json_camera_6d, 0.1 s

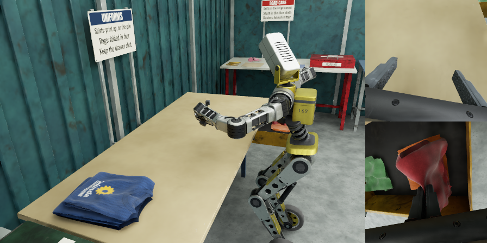R 819 -120 2356, -9 99 6, 39 -2 92, 4. L 163 19 1764, 32 41 86, 82 34 -47, 100. Base. Camera 1620, -5 -93 -37
{"right": {"position": [0.819, -0.120, 2.356], "rotation": [-0.915, -0.105, 0.390, 0.394, -0.019, 0.919], "gripper": 0.004}, "left": {"position": [0.163, 0.019, 1.764], "rotation": [0.480, -0.849, 0.222, 0.816, 0.339, -0.468], "gripper": 0.100}, "base": [0.000, 0.000, 0.000]}

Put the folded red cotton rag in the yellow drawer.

{"right": {"position": [0.816, -0.113, 2.351], "rotation": [-0.915, -0.105, 0.391, 0.394, -0.019, 0.919], "gripper": 0.000}, "left": {"position": [0.163, 0.019, 1.764], "rotation": [0.480, -0.849, 0.222, 0.816, 0.339, -0.468], "gripper": 0.100}, "base": [0.000, 0.000, 0.000]}
